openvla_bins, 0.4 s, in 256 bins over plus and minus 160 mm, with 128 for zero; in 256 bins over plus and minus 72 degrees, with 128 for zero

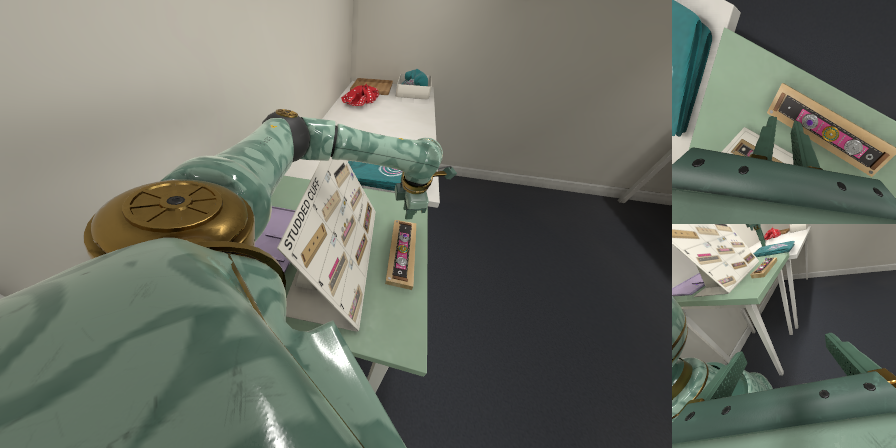R 288 471 234, -4 -34 94, 100 -6 2, 110. L 209 -37 699, 11 50 86, 0 86 -50, 22. Base. Head 60 45. Camera 570, 0 -71 -70

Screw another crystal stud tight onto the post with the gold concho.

128 128 128 128 128 128 255 128 121 130 128 127 125 50 128 128 128 128 128
